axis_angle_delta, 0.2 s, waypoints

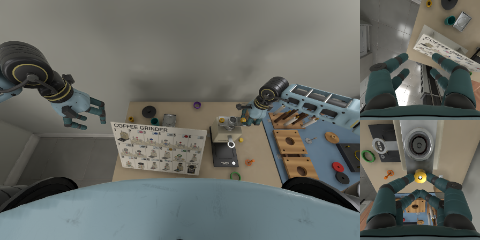R 422 -331 951, 0 -5 -100, 100 -3 0, 17, tips 18 -16 130, 19 17 131, -19 5 127, -19 -5 127. L 331 297 1125, 0 0 -100, 35 -94 0, 44, tips 19 30 131, 19 -30 131, -19 -31 131, -19 30 131. Base. Head 0 62. Camera 117 0 1524, 47 0 -88, 0 -100 0

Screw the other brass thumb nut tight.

right position: -1.0 0.4 0.0; rotation: 0.00 0.00 -1.00 36.5; gripper: 0.3; thumb: 0.0 2.9 -1.7; index: 0.0 -4.3 -3.0; middle: 0.0 -2.9 -2.2; ring: 0.0 3.0 -2.3
left position: 0.0 0.0 -0.1; rotation: -0.03 0.06 1.00 0.5; gripper: 4.5; thumb: 0.0 0.0 0.0; index: 0.0 0.0 0.0; middle: 0.0 0.0 0.0; ring: 0.0 0.1 0.0
base: 0.0 0.0 0.0
head: -0.1 0.0
